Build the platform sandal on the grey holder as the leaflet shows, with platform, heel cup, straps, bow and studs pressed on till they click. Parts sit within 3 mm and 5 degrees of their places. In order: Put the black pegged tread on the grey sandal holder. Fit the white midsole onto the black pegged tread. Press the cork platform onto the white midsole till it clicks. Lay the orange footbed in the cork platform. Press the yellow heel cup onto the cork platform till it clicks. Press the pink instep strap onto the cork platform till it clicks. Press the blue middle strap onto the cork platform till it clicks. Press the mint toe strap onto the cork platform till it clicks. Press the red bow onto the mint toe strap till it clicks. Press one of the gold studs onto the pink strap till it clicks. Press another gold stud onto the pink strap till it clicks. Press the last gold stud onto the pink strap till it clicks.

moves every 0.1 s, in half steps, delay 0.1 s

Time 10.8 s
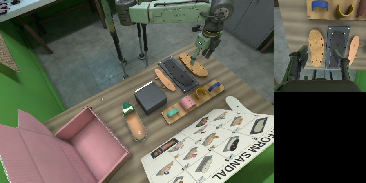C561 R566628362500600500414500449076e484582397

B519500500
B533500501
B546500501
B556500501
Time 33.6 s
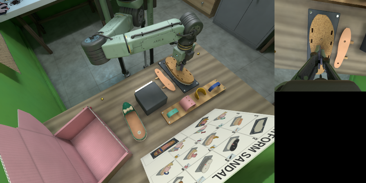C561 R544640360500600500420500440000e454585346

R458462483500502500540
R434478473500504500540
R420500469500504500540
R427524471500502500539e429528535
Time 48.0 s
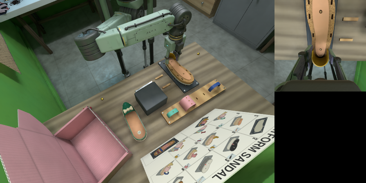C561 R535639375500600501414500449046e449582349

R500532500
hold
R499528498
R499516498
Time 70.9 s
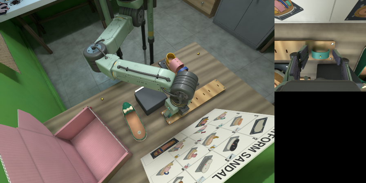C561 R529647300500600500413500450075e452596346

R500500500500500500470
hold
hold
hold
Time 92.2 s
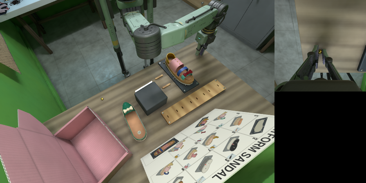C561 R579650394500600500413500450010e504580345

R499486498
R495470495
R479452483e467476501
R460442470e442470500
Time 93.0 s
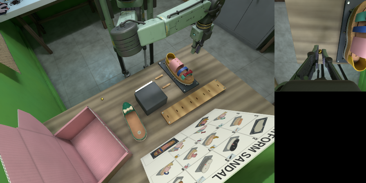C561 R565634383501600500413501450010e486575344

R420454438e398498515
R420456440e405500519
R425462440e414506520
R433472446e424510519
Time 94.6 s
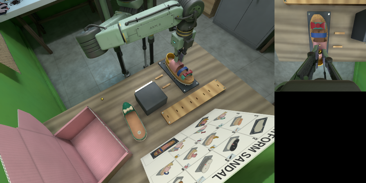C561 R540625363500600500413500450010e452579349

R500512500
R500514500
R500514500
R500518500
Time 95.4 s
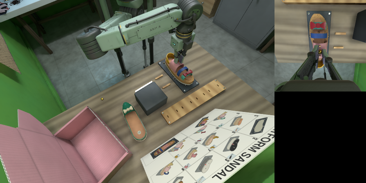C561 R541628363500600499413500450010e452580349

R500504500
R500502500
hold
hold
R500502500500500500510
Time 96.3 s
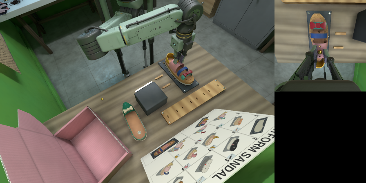C561 R541628363500600499413500450018e452581349

hold
R500486500
R496470499
R477454492
R453448482500498500512e457490523
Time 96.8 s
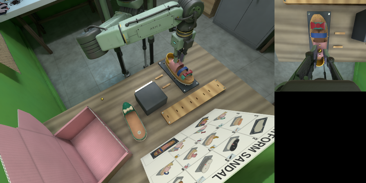C561 R540625363500600499413500450018e452579349

R426472473e429502535
R407502466502496501500e405502554
R400518462502496501500e400508564
R395522461500496500500e400502579
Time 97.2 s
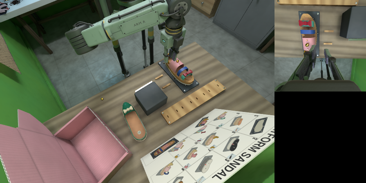C561 R526619358500600500414500448029e438579356

R396522465498496501500e412504579
R396522463499496502500e422500583
R398522463501496502500e431510578
R398520465501496502500e441508577
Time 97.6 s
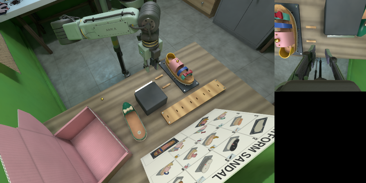C561 R504623350500600500416500446030e418580373

R398520463500496500500e449506577
R395520461e456514571
R398520463499496502500e464528556
R398522463499496502500e469514559
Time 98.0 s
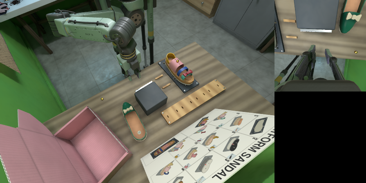C561 R482628342501600500417501444030e407583389

R398522465501496502500e477498557
R396520463501496502500e481502549
R395522461498496501500e484518538
R402522463498496501500e487524527
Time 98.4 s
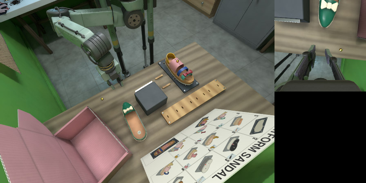C561 R459632334500600501419501441030e401586401

R412530467e489524520
R428540473499498502500
R455540482
R483534490
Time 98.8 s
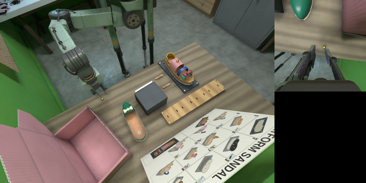C561 R440639327500600500420501439030e398591406

R499518498
hold
R500500500500500500500
hold
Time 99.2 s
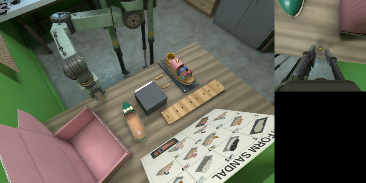C561 R438644326500600500421500439030e398594406

hold
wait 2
R500510500
R500520500
R501526502
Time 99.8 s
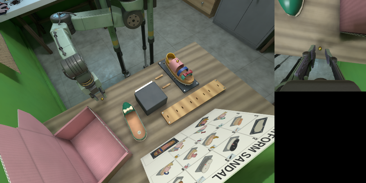C561 R438644326500600500421500439030e398594406

R501526502
R500522500
R499514498
R500506500
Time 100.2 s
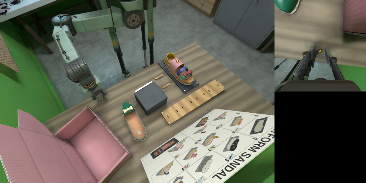C561 R438650326500600500421500439030e397597406

hold
R500500500500500500470
hold
hold
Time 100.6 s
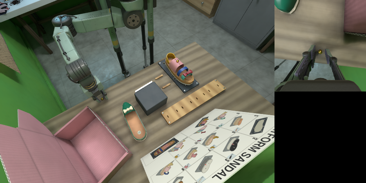C561 R438650326500600500421500439029e397598406

hold
hold
hold
hold
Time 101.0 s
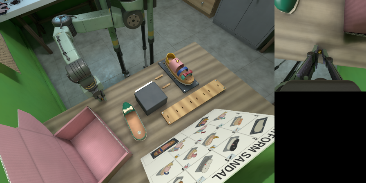C561 R438650326500600500421500439011e397598406

hold
hold
hold
hold
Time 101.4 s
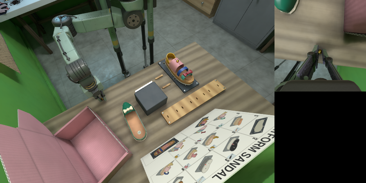C561 R438650326500600500421500439010e397598406

hold
R500486500e502484499
R505470503
R524450510500498500500
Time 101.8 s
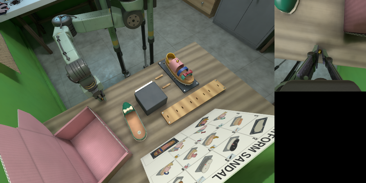C561 R438649326500600500421500439010e397597406

R545440518
R570450528e509468487
R590466537500498500500e511472480
R601476540500496500500e513474473
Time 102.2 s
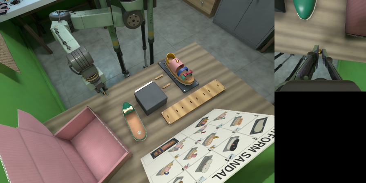C561 R447639330500600500421500439010e399591405

R601478540e516474468
R601480540501498498500e520476461
R599478540501498498500e525474455
R601478540501496498500e531468449
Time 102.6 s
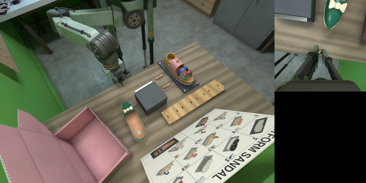C561 R468633338499600499422499437010e402585398

R603478539e535466446
R601480540502498499500e542464442
R599480540502498499500e548460443
R603478541501496498500e556460440
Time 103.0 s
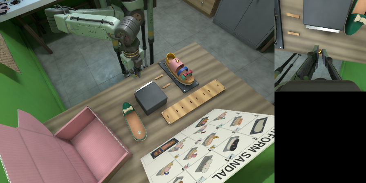C561 R489629347499600500424499435010e410577387

R601478540e561482429
R601478540499498498500e567494421
R603478539499498498500e578502415
R601478540500496500500e588498421
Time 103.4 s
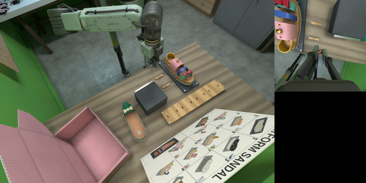C561 R511624356499600500425499434010e423571372

R601480540e593488432
R593492536501498498500e593498438
R580506531501498498500e581510448
R549522519
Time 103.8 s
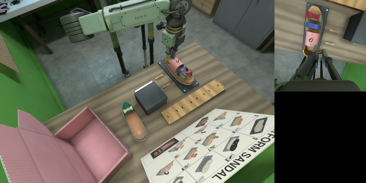C561 R532620364499600500426499432010e443570357

R519526507
R502518501
hold
hold
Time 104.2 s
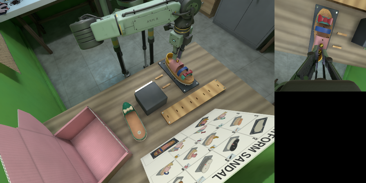C561 R539625367500600500427500432010e450572353

hold
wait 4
R498502501
R498506501
R500506500
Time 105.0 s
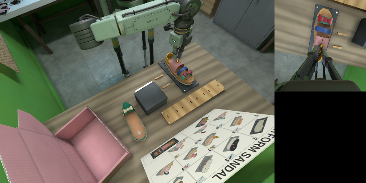C561 R538625367500600500427500432010e449572353

R500508500
R500510500
R500514500
R500514500
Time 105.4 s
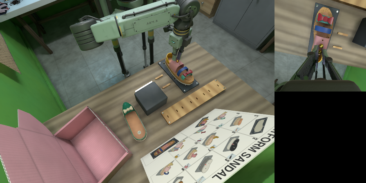C561 R538627367500600500427500432010e449573353

R500516500
R499522498
hold
R500520500
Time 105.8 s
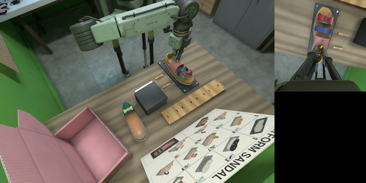C561 R538628367500600500427500432010e449574352

R500510500
R500502500
R500500500
hold
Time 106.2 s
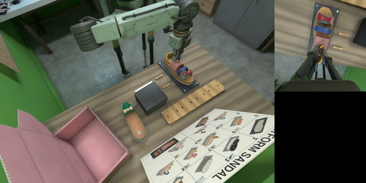C561 R538628367500600500427500432010e449574352

hold
R500500500500500500510
R500500500500500500508
hold
hold
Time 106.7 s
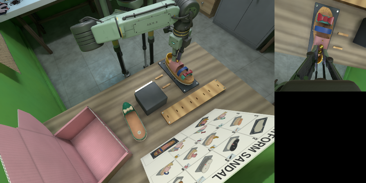C561 R538628367500600500427500432016e449574352

hold
hold
R500486500
R495472497
R476460488
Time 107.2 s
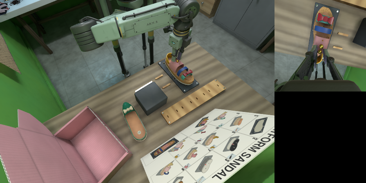C561 R538627367500600500427500432018e449573353

R450458477500500500512e449498527
R424474466e427512537
R407490458498502501500
R400500456
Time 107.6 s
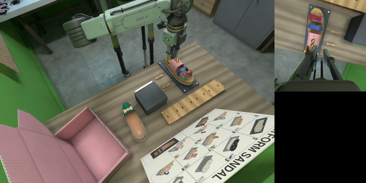C561 R529619363501600500427500432022e440574358

R402502457e421522560
R400502456e421506574
R398502456e429490585
R400504456e436494583
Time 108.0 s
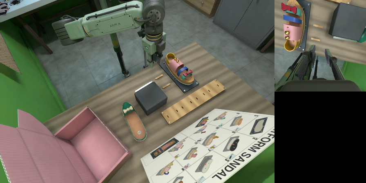C561 R508619353501600499426500432030e421579370

R400506456e446506574
R401508458e453498576
R401508460e463500567
R402508462e466512557
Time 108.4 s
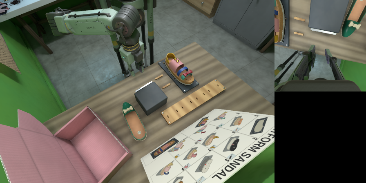C561 R486620344501600499426500432030e409579387

R401512460498500501500e475498559
R401514460e480496554
R401512460497502503500e482512538
R402514457498506501500e486522523
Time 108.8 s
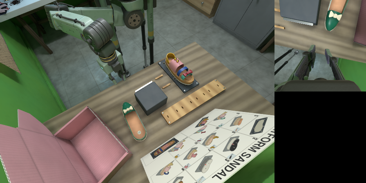C561 R464622335501600499426500432030e403580400

R407516452498510501500e491518513
R406518448498514501500e495518504
R409520445498518501500e497516497
R412522440498524501500e501514487
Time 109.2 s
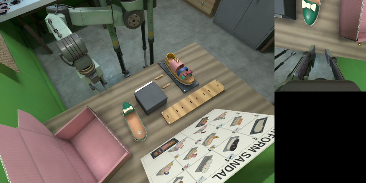C561 R444626325501600498422500437030e400584403

R418524438498528501500e504512478
R421526435498532501500e507512473
R423526433498534501500e512510461
R426526432498536501500e515512456
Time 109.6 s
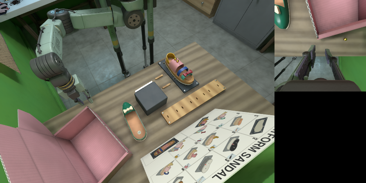C561 R425631312502600498411500454030e401587399

R428526431496538501500e516512456
R434532438496534501500e516518456
R448538448498528501500e517520458
R467540466498518501500e511516472
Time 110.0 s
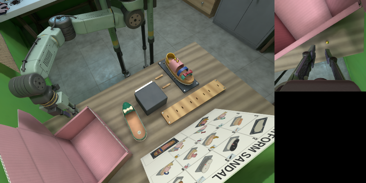C561 R409637299502600497402501478030e405590390

R489532482498508501500e504512491
R500516494e499510498
R503506497
hold
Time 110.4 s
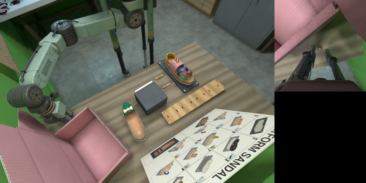C561 R405643294501600496401501486030e406593386

hold
hold
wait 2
R499510502
R497522503
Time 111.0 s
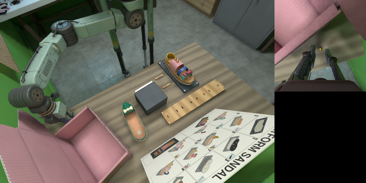C561 R405643294501600496401501486030e406593386

R499528502
R500528500
R499520498
R500514500
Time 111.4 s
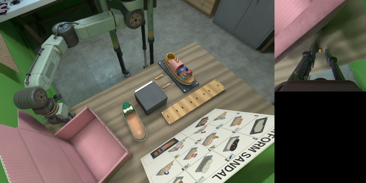C561 R405648294501600496401501486030e405596387

hold
R500502500
hold
R500500500500500500470
hold
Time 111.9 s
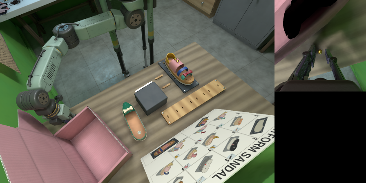C561 R404650294501600496401501486030e405597387

R500500500
hold
hold
hold
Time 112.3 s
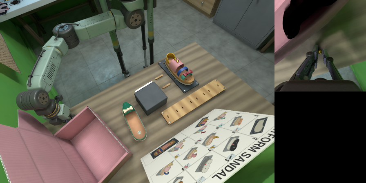C561 R404650294501600496401501486011e405598387

hold
hold
hold
hold
